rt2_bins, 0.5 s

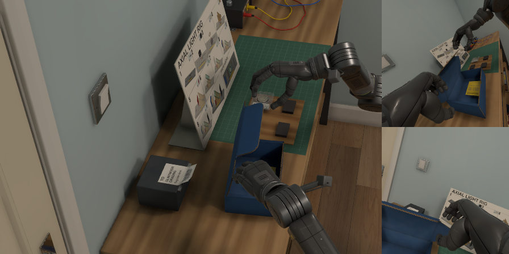R 581 -104 216, 50 34 -80, 86 -5 51, 44, tips 15 17 124, 21 76 125, 4 77 125, -12 77 122, -28 79 109. L 543 153 158, 18 -41 -90, -63 65 -42, 44, tips 15 -17 125, 21 -76 125, 4 -77 125, -13 -76 122, -28 -79 109. Base. Camera 362 1162 1257, 24 -71 -66, -96 -28 -5

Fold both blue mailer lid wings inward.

0 151 100 124 158 191 142 138 128 128 128 128 128 128 128 128 128 128 128 128 128 128 128 143 135 148 116 168 183 137 128 128 128 128 128 128 128 128 128 128 128 128 128 128 128 128 128 128
